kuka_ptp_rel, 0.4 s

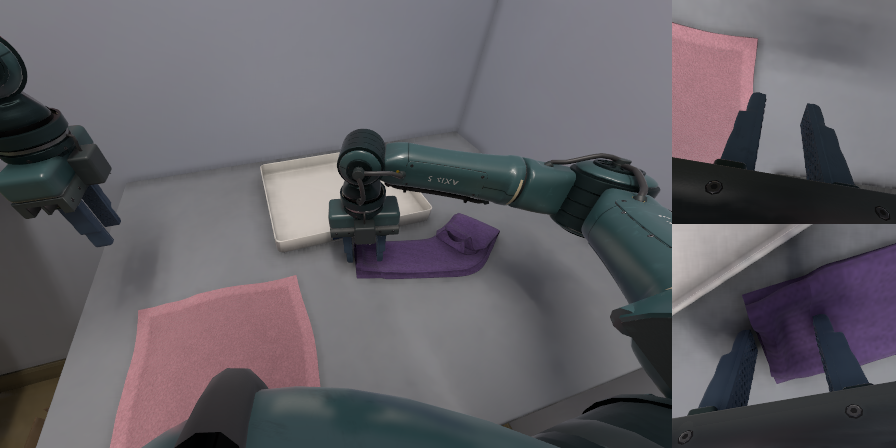R joints 69 42 -76 107 -105 99 81, 428 -180 835, -3 -8 -100, -30 -95 9, 44. L joints 94 44 -81 99 95 -100 -37, 469 193 978, 1 -1 -100, 100 -5 1, 29. Torso joints 332. Base. Head -17 45. Camera 107 -24 1263, 68 -21 -70, -30 -96 0

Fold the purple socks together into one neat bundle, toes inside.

R: PTP_REL {A1 -0.12, A2 -0.14, A3 -0.44, A4 -0.23, A5 -0.49, A6 0.17, A7 0.00}
R: GRIP(4.1)
L: PTP_REL {A1 0.00, A2 -0.07, A3 -0.01, A4 -0.13, A5 0.00, A6 -0.02, A7 -0.06}
